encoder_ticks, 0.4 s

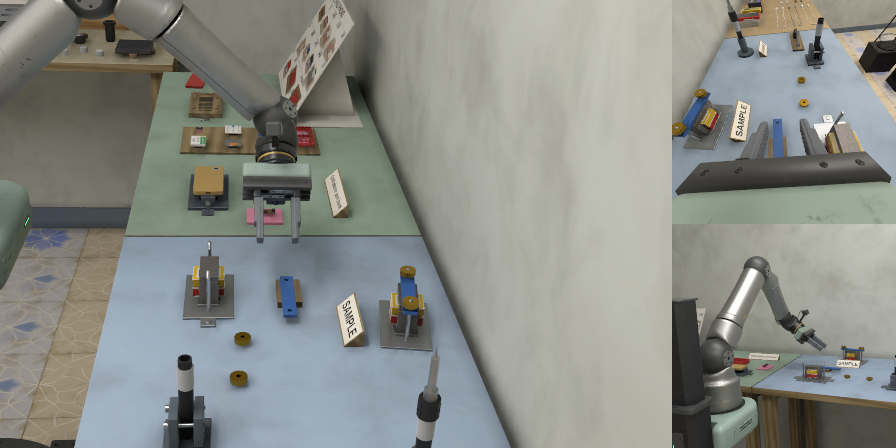R joints 5 40 10 94 113 -73 131, 597 -164 118, -1 -82 -58, -100 1 0, 44. Torso joints 501. Base. Camera 521 -1329 746, 13 88 -46, 99 -11 6
2109,2507,2164,3115,3338,1223,3536,44,501,0,0,2048

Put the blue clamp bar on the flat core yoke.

2104,2603,2162,3076,3297,1239,3592,44,501,0,0,2048
